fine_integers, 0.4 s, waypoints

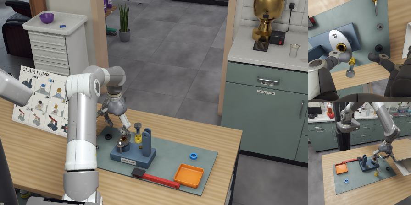R 714 44 138, 0 3 -100, 56 83 2, 42, tips 0 -34 158, 30 124 157, 0 31 160, -30 125 157. Camera -760 -340 1285, 83 11 -55, 13 -99 -1
71385,4449,13841,-9191,-29988,-421,4188,0,-3384,15785,3034,12439,15687,0,3134,15994,-3034,12485,15669

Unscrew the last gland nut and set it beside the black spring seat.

71582,245,14157,-13333,-28430,-69,4232,0,-3408,15709,3034,12452,15673,0,3201,16003,-3034,12502,15649
